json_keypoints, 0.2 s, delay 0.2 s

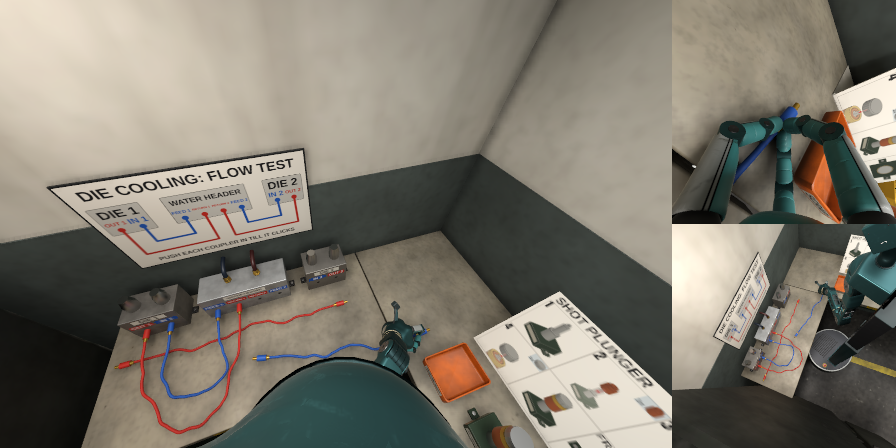R 389 -248 21, 32 -73 -61, -67 -63 39, 4, tips 0 -11 151, 7 4 149, -10 6 151. Base. Camera 107 10 852, 68 7 -73, 10 -99 0
{"arm": {"points": [350.5, -160.6, 94.3, 397.2, -240.3, 16.8, 381.3, -255.1, 26.1], "thumb": [0.0, -10.8, 150.8], "index": [6.7, 3.9, 149.4], "middle": [-10.2, 5.9, 150.9]}, "base": [0.0, 0.0, 0.000]}

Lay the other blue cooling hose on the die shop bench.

{"arm": {"points": [347.5, -154.8, 99.2, 403.0, -225.1, 15.2, 368.3, -257.7, 35.6], "thumb": [0.0, -26.1, 152.0], "index": [19.7, 10.9, 152.4], "middle": [-20.5, 12.1, 152.4]}, "base": [-0.1, 0.0, 0.000]}
